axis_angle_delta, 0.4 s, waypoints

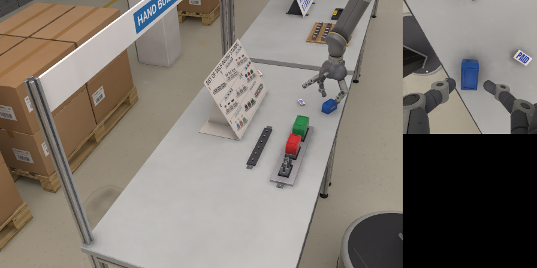R 229 -454 939, 0 0 -100, 41 -91 0, 50, tips 0 -38 176, 30 125 157, 0 36 178, -30 125 157. Base. Camera 1157 1015 2028, -17 -78 -60, -96 27 -7

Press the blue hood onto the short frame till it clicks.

position: 0.0 0.0 -2.9; rotation: -0.91 -0.16 -0.39 0.1; gripper: 4.6; thumb: 0.0 0.4 0.0; index: 0.0 0.0 0.0; middle: 0.0 -0.4 0.0; ring: 0.0 -0.1 0.0
base: 0.0 0.0 0.0
